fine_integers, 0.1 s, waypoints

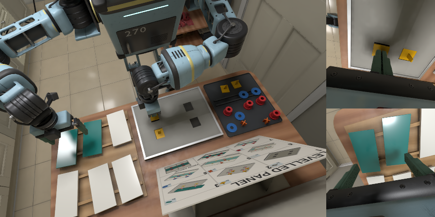R 464 -402 107, 1 0 -100, 2 100 0, 110. L 445 -83 50, 1 0 -100, 100 -1 1, 1. Base. Camera 811 -108 701, -50 9 -86, 30 95 -7
46425,-40153,10703,239,31267,34,11000,44516,-8340,5000,22251,22095,21,148,0,0,0

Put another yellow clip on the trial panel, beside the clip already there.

46422,-40125,10752,117,31199,48,11000,44520,-8338,4578,22367,21969,-76,48,19,59,6
